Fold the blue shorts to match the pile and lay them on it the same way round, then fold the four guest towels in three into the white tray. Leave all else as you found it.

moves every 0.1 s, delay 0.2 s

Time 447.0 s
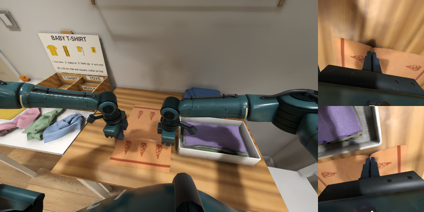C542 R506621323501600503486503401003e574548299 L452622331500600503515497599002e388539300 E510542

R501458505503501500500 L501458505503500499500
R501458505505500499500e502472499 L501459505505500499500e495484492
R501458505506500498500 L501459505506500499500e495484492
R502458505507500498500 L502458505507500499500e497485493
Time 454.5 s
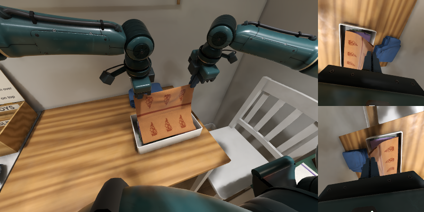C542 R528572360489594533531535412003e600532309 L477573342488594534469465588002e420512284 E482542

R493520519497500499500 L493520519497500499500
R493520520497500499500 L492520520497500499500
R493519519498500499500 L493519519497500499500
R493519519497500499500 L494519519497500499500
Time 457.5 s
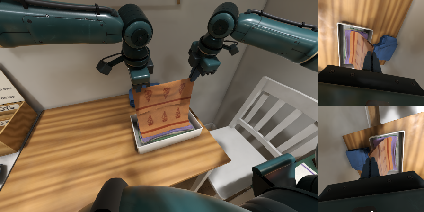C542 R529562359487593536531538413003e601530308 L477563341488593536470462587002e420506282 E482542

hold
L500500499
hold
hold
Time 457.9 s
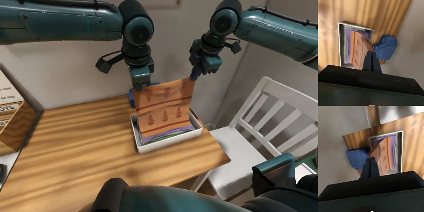C542 R529562359488593535531537412003e601530308 L477563341488593535469463588002e420506282 E482542

hold
hold
hold
hold
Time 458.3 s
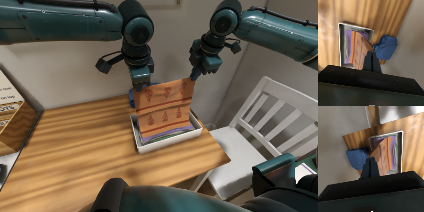C542 R529562359488593535531537412003e601530308 L477563340488593535469463588002e420506282 E482542

hold
hold
hold
hold
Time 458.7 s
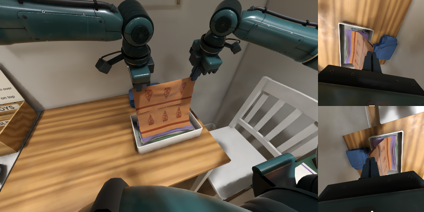C542 R529562359488593535531537412003e601530308 L477563340488593535469463588002e420506282 E482542

hold
hold
hold
hold
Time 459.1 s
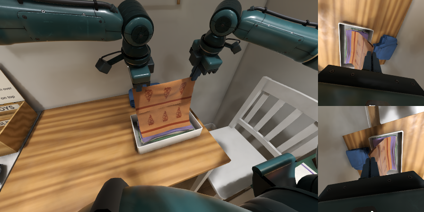C542 R529562359488593535531537412003e601530308 L477563340488593535469463588002e420506282 E482542

hold
hold
R504489489501500500500 L504489489501500501500
R507479478502500501500 L507479479502500501500
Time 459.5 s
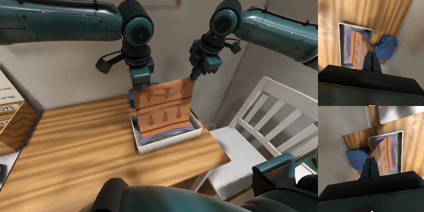C542 R529562359488593535531537412003e601530308 L477563340488593535469463588002e420506282 E482542

R509476474503500501500 L509476474503500501500
R508483478 L507483477502500501500
R506490481501500500500 L506490481
R506495483 L506495483e502490494
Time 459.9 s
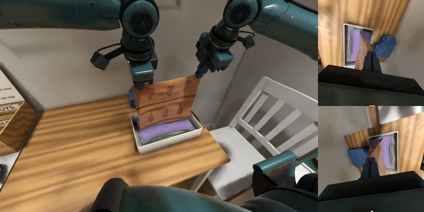C542 R532554349487591538531540414003e605529303 L481555331487591538470459586002e420500278 E482542

R506497484 L506497484
R505497486 L505498486
R503498489 L504499490
R502500493 L502499493
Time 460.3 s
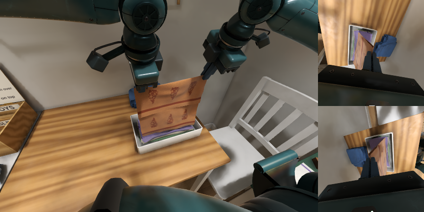C542 R534553343487591539530541414003e608529300 L483553325487591538470459586002e420497276 E482542

L501501496
R501503500 L500503499
R500505501 L500505501
R499506502 L500505502
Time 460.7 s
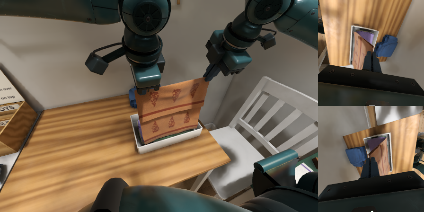C542 R535553341487591539530541414003e609530299 L484554323487591538470459586002e420497276 E482542

R498504505 L499505505
R497504508499500500500 L497504508499500500500
R496504511e495496505 L496504511
R495505513499500499500 L495504514499500499500
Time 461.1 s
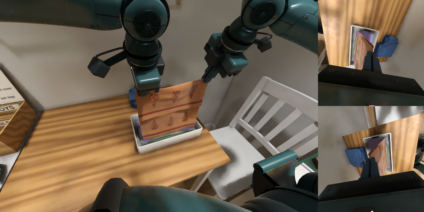C542 R534555343487592538530540414003e609530300 L483556325487592538470460587002e420498277 E482542

R495506515 L495507515
R495510515499500500500 L494510515499500499500
R495514517499500500500 L494514516499500500500
R494517518499500500500 L494517519499500500500
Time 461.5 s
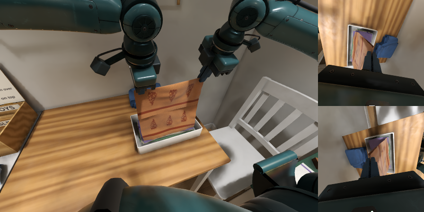C542 R532558349487592536531539413003e606530303 L481559330488592536470462587002e419502279 E482542

R492523521498500499500 L493523522498500500500
R491527525498500499500 L492527524498500499500
R491529526498500499500 L491529526498500499500e502518509
R491530526498500500500 L491529526498500499500e504518509
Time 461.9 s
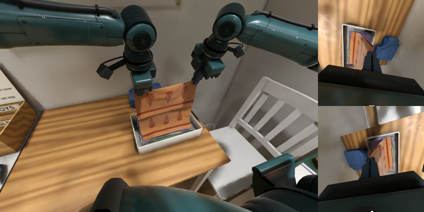C542 R529567357488593534531536412003e602532308 L478568339488593534469464588002e420509283 E482542

R492528524498500500500 L492527524498500499500
R493526522498500499500e484503513 L493526522498500499500
R493522520498500499500 L493523521498500499500
R493521519497500499500 L493522519497500499500
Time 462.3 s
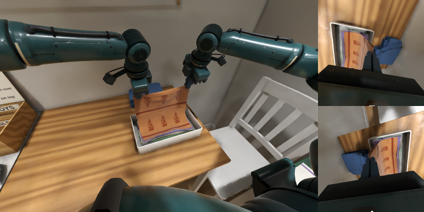C542 R525579368489595530531532411003e596534313 L474580350489595531469468589002e421517287 E482542

R494521518497500499500 L494520518497500499500
R495518516498500499500 L495518516497500499500
R497510510 L497511510
hold
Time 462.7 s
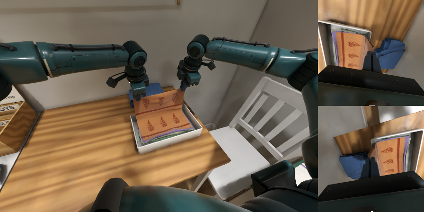C542 R523588375491596527532528410003e589536318 L472588357491596526469472591002e424525290 E482542

R500500500500500500500
R500500499
hold
hold
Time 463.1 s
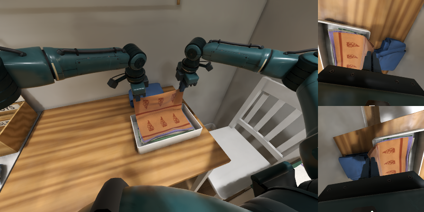C542 R522589376491596526532528409003e588537318 L471589358491596526469472591002e425526290 E482542

hold
hold
hold
hold
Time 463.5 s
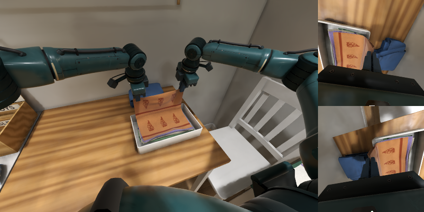C542 R522589376491596526532528409003e588537318 L471589358491596526469472591002e425525290 E482542

hold
hold
hold
hold
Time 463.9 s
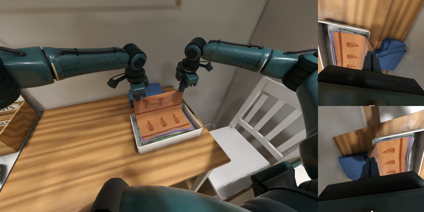C542 R522589376491596526532528409003e588537318 L471589358491596526469472591002e425525290 E482542

hold
R500503501 L499503501
R500507501499500500500 L499507501
R500512498498500499500 L501512498498500499500
R502515493496500499500 L503515493496500499500
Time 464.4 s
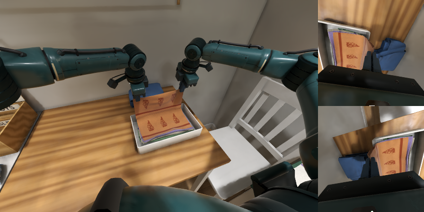C542 R523590377491596526532528409003e588537318 L471590359491596526469472591002e425526290 E482542

R504518486495500499500 L505518487495500498500
R506519482495500498500 L506519482495500498500e497504500
R508520478496500498500 L507520478495500498500
R509520476496500498500 L508520476496500499500
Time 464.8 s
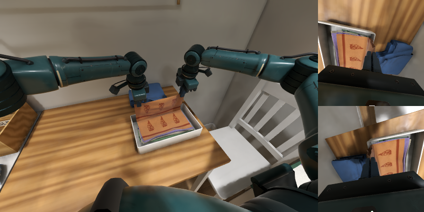C542 R524597372493598520532521408003e589540318 L473598354493598520468479592002e424529290 E482542

R509521475496500499500e511504492 L509522474496500499500
R509523473496500499500e511503492 L509523473496500499500
R509523473496500499500 L509523473496500499500
R509523474496500499500 L509522474497500499500
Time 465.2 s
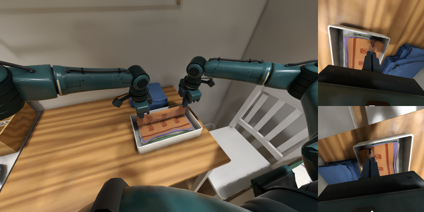C542 R528606361495599515533516407003e594542314 L476607343495599515468484593002e422532290 E482542

R509522476496500499500 L508521476497500498500
R508520478497500499500 L508520478497500498500
R506516482497500499500 L506516482497500499500
R505514485497500499500 L506514484497500499500
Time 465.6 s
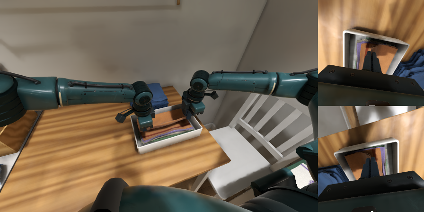C542 R531615351496599510533511406003e598545311 L480616333497599511467489594002e421536291 E482542

R504512488 L504512488497500499500
R503509490498500499500 L503510490
R502505494 L502506494
R501502498 L501501498499500500500
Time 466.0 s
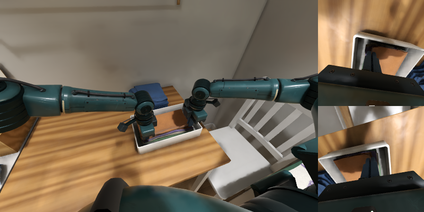C542 R533620346498600507533508406003e600546310 L482621328498600507467493594002e421539291 E482542

Le501497500
hold
hold
R500500499500500500510 L500500500500500500510
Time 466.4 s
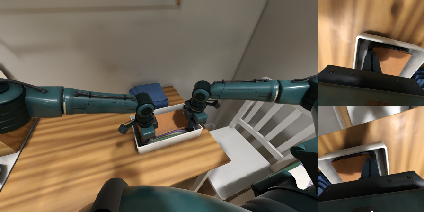C542 R533621345498600507533507406003e600547310 L482621327498600506467493594002e421539291 E482542

L500500499
R501500499499500500500
R501500499499500500506 L501500499499500500506
R501500499499500499500 L501500499
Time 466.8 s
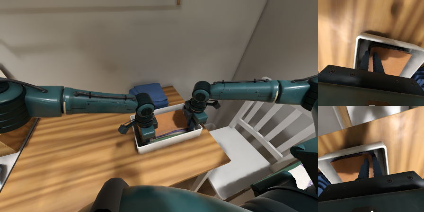C542 R533621345498600506533507406013e600547310 L482621327498600506467493594012e421539291 E482542

R500499498 L501499498499500499500
R500492498499500500500 L500492497499500499500
R500483498499500500500 L500484498
R501475498499500500500 L501475498499500500500
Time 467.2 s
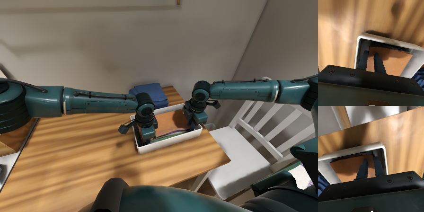C542 R534620344499600505533505406019e600546310 L482620326499600505467495594018e421539291 E482542

R501470497499500500512 L501470497499500500512
R503471497 L499471496
R504474498500500500517 L498474496500500500522e495482496
R508476498501500500500e507490493 L496476494501500500500e498487498
